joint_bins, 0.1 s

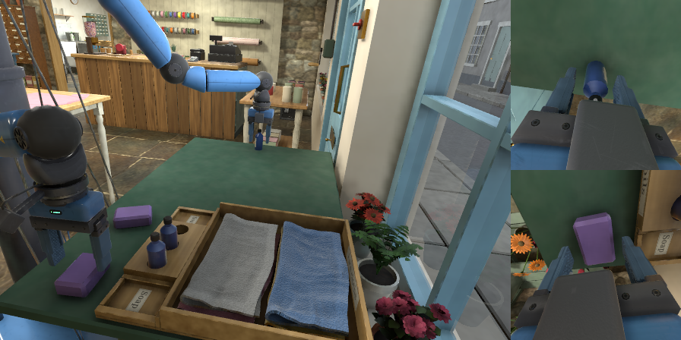R joints 21 -8 111 0 -103 -116, 363 -325 829, 0 0 -100, 100 7 0, 74. L joints 27 30 60 0 -90 -117, 552 454 823, 0 0 -100, -100 1 0, 57. Torso joints 717. Base. Camera 706 -673 1189, -13 91 -40, 98 17 6

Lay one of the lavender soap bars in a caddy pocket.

128 128 127 128 129 128 201 128 128 128 128 128 128 154 128 128 128 128
